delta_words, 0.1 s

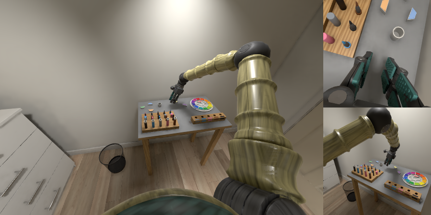R 104 573 837, -37 93 -6, -15 0 99, 32. Camera 667, 0 62 78, 100 0 0

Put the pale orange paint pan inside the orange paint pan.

R left 55 down 5 near 15 tipnear 1
